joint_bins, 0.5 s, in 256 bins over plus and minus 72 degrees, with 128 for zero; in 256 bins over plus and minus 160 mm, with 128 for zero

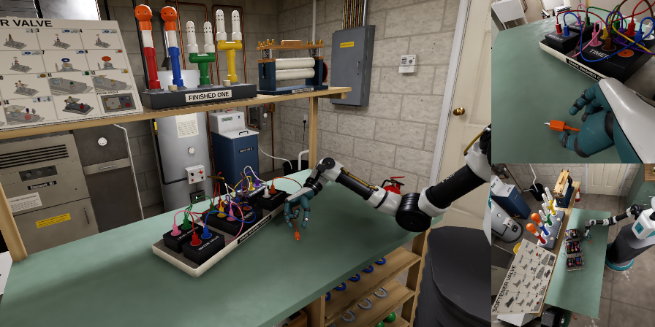R joints 28 20 93 68 -87 6, 527 -165 35, -27 65 -71, 93 38 0, 16, tips 15 25 124, 15 69 126, 6 44 74, -10 40 66, -21 39 59. Torso joints 326. Base. Camera 264 633 547, 46 -82 -32, -88 -47 -6

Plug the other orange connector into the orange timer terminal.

125 123 128 124 129 125 43 128 128 128 128 128 128 128 128 128 128 128 128 128 128 128 128 128 128 128
